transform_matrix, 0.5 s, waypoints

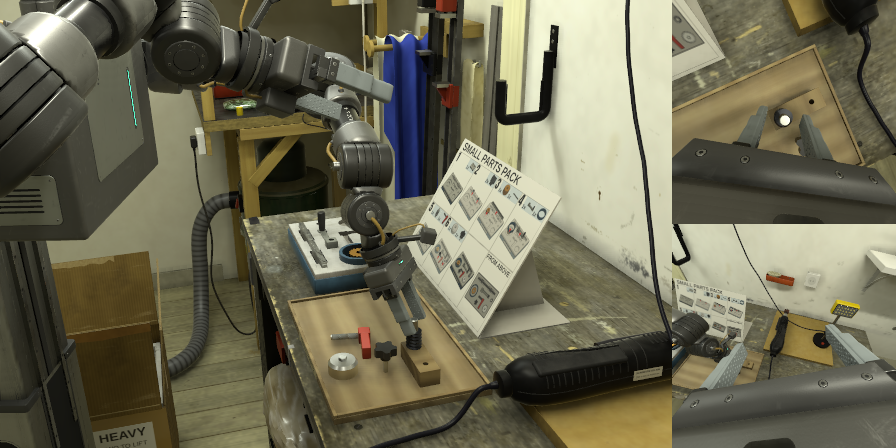R 515 -237 534, 82 37 -43, 53 -78 34, 110. L 593 15 93, 38 -14 -91, -35 -94 0, 46. Camera 549 -1079 722, -7 92 -38, 100 6 -4
right matrix: 0.204 0.530 0.823 0.515 0.508 -0.776 0.373 -0.237 0.837 0.342 -0.428 0.534; gripper: 0.110
left matrix: 0.857 -0.345 0.383 0.593 -0.315 -0.939 -0.142 0.015 0.408 0.001 -0.913 0.093; gripper: 0.046

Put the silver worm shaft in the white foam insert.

left matrix: 0.856 -0.345 0.385 0.593 -0.314 -0.939 -0.142 0.015 0.411 0.001 -0.912 0.065
